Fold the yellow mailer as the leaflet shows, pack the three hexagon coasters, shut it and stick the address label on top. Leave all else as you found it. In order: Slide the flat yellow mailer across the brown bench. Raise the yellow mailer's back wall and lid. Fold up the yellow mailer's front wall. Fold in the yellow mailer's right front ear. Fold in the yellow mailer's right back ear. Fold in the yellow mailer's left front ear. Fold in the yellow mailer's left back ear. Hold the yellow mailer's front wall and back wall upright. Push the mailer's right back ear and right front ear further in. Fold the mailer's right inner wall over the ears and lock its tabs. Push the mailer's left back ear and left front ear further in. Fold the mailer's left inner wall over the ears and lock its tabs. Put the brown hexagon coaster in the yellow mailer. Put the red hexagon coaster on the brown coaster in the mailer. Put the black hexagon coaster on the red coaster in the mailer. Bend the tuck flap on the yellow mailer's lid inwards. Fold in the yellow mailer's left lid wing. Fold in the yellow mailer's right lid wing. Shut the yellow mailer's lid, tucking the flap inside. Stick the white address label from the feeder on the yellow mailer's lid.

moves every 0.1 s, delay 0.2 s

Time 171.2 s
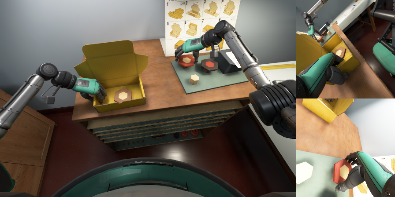C557 R551616384506598520404500527085t515493624i521595626m504591625r488590621l472596606e581569288 L441630325504600500401504487003t516461623i523443625m503444623r488444620l473444609e394581245 E500554

Rt502552495i499474499m500487499
Rt501547495i500474499m500485499r500492500
R500499500m501483498r500491500l500501500
R500492500i500473498
R500484498t502545494r500498500
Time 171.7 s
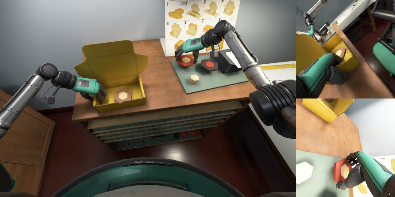C557 R551616384506598520404500528077t515501626i521593626m504593625r487587621l472589609e581569288 L441630325504600500401504487003t516461623i523443625m503444623r488444620l473444609e394581245 E500554

R496474487500499500500
R492469473500497500500
R487473461500495501500e527509477
R483481454499494501500
R477490451499493500500
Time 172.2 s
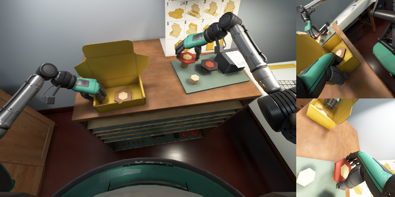C557 R549605376506598521403500525077t515501626i521592626m504593625r488587621l472590609e586570284 L441630325504600500401504487003t516461623i523443625m503444623r488444620l473444609e394581245 E500554

R471493453499493500500
R463497459499493501500
R457499465499493501500
R453501469499493500500
R452502471499493500500
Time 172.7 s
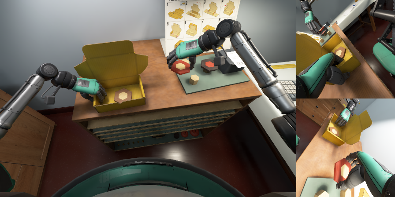C557 R535601353503598521401500513077t515501626i522592626m504593625r488587621l472590609e595576273 L441630325504600500401504487003t516461623i523443624m503444623r488444620l473444609e394581245 E500554

R450502473500493500500
R450502475500494501500
R449503477500495501500
R448504480500496501500
R447504483500496500500
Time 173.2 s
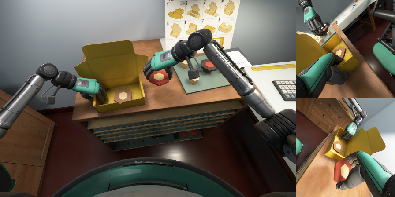C557 R510603339501598521400500502077t515501626i522592626m504593625r488587621l472590609e588581273 L441630325504600500401504487003t516461623i523443624m503444623r488444620l473444609e394581245 E500554

R446504487500496500500
R446506491500497500500
R448510495500498501500
R456523499
R468535502 Li497524487m502510494l500501500
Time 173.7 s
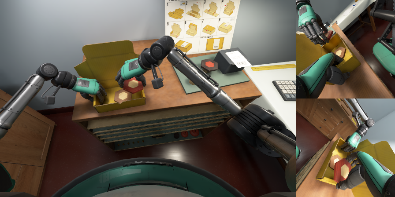C557 R480607332500598520400500496077t515501626i522592626m504593625r488587621l472590609e568584280 L441630325504600500401504487003t516461623i523443625m503444623r488444620l473444609e394581245 E500554

R482538502
R492534502501499500500
R498525501
R500515501
R501508500t501545495i499473499m499484498r501498500
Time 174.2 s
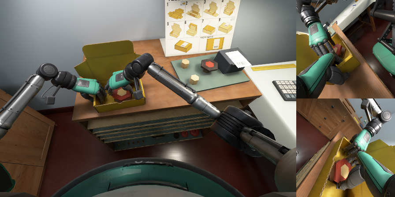C557 R470622333499598521400501495077t515501626i522592626m504593625r488587621l472590609e560586278 L441630325504600500401504487003t516461623i521443624m505444623r488444620l473444609e394581245 E500554

R501505500
R501503500
hold
hold
hold
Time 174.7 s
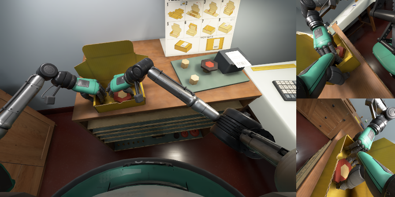C557 R470625333499598521400500494077t515501626i521592626m504593625r488587621l472590609e560587277 L441630325504600500401504487003t516461623i521443624m505444623r488444620l473444609e394581245 E500554

Rt500523500i499486500m500492499r500499500 L500499500t502482493i499512495m500505498r500502499
R500500501t499500500i500500501m500499500r500500501 L500498500t500499500i500501500m500501500r500501500
R500499501t500499500i500501500m500501500r500501500l500501500 L500495500t500501500i500499500m500499500r500499500l500499500
R500498500t500499500i500501500m500501500r500502500l500502499 L499490500t500501500i500499500m500498500r500498500l500498500
R500497500t500499501i500502500m500502500r500503500l500503499 L500479500t500501499i500498499m500498499r500497500l500497500
R500493500t500498500i500502500m500502500r500504500l500504499 L499467499500500499500t500502499i500498499m500498499r500497500l500496500
R500480500499501500500t500493498i500508499m500510500r500512500l500508497 L495457497497498495500t500511500i500490500m500491501r500491500l500492500
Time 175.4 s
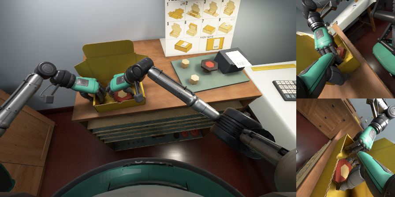C557 R470625333499598521400500495082t515498625i521595626m504595625r487588621l473590609e560587277 L441627325504600500401504487008t516464624i520441625m505441624r488443621l473443609e394581245 E500554

R501469500498501500500t501492498i500508499r500513500l500508496 L488454495493495491500t500517501i500485501m500485502r500486501l499487501
R505466500492500500500t501494499r500509500l500508496 L477460492491493488500t499519501i500482501m499482502r500481501l500482500
R510469500486500499500r500506500l499507496 L469469489490492486500t499518501i501482501m499481501r500486501l499479500
R520473500485500499500 L467475489490492485500t500518500i501482500m499481500r499481500l500482499
R531477500488501499500 L470478491490492485500t500516500i500485500m500484500r499483500l501486498
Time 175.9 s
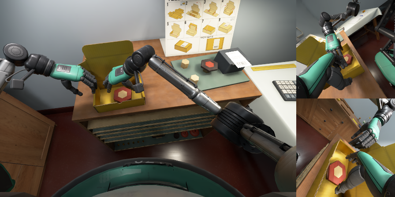C557 R471613333499599514400500495096t515490624i521604625m504605625r487602621l473597606e560584280 L435607322517598493403515479044t515482624i520423625m505424625r488424622l473425610e389576244 E500554

R543484501493502500500e529495500 L475480495490493486500t500510500i500492500m500491500
R550489503497502500500 L480482499490493486500
R553494507499503500500 L483482504490493486500l500498500
R553496510500503500500 L484484506490492486500
R553497512501503499500 L484485508490492486500l499498500
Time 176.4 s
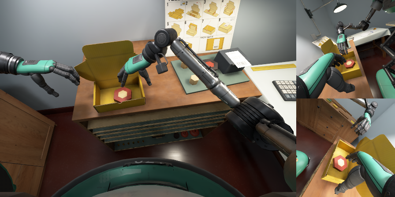C557 R491603333500600500400500498096t515490624i521604625m504605625r487605622l473600605e570580282 L423595319544588481414535462080t515500624i521406626m504406625r487406622l473408608e387574241 E500554

R552498514502503499500 L486486509490492486500l499498499
R552498516503504499500 L489488511490493486500
R551498516505504500500 L492489512490493486500
R551499516507504499500 L494490514491492486500
R551499517508505499500 L495491515491492486500
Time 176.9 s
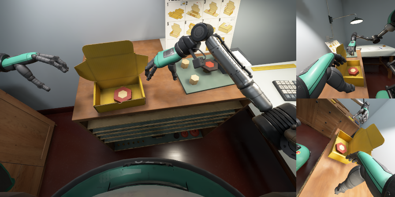C557 R518602340500600504400500504096t515490624i521604625m504605625r487605622l473600605e586579277 L417588323567569475431546444080t515500624i521406626m504406625r487405622l473408608e388574245 E500554

R551499517508505499500 L496493516490492486500
R551499517507504499500 L498493517490492486500
R551500518506504499500 L500494518491492486500
R550500519504505499500 L503495519491492486500
R549501521503505499500 L510496517492493487500
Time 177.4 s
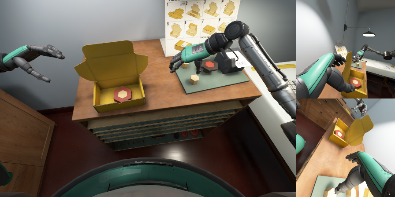C557 R544601350502598517401500511096t515490624i521604625m504605625r487605622l473600605e599575269 L415582332586546476453550427080t515500624i521406626m504406625r487405622l473408608e392576251 E500554

R547500524501505499500 L517498515493495490500
R545501528500505499500 L522499513496496493500
R541501532500505499500 L522499511497497495500
R535502532500504499500 L514499506
R529501530500504499500
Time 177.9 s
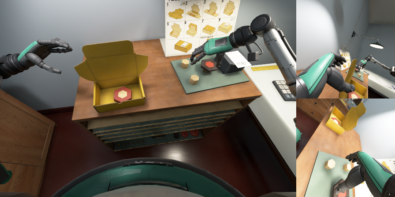C557 R568602362504598520402500520096t515490624i521604625m504605625r487605622l473600605e603571270 L423580340594527481470548418080t515500624i521406626m504406625r487405622l473408608e397581254 E500554

R523501525501504499500 L500500499
R518501520501503499500 L500500499
R511501512
hold
hold
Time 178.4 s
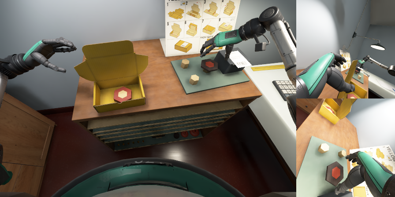C557 R582602376505598520404500526096t515490624i521604625m504605625r487605622l473600605e598564280 L426580341595525481471547417080t515500624i521406626m504406625r487405622l473408608e399582253 E500554

hold
hold
hold
R501500499
hold
R501499499
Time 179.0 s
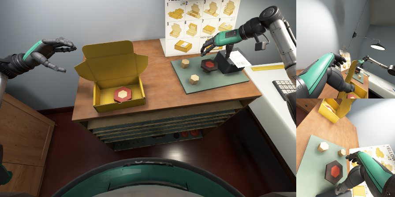C557 R582602376506598520404500526096t515490624i521604625m504605625r487605622l473600605e597564281 L426580341595525481471547417080t515500624i521406626m504406625r487405622l473408608e399582253 E500554

hold
hold
hold
R498516499
R497531497
R498536497
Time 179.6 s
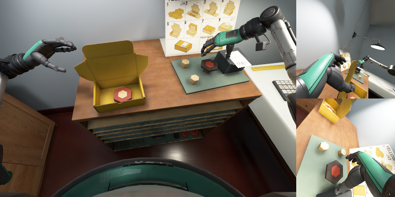C557 R582602376506598520404500526096t515490624i521604625m504605625r487605622l473600605e597564281 L426580341595525481471547417080t515500624i521406626m504406625r487405622l473408608e399582253 E500554

R500528499
R500517500500501500500
hold
hold
hold
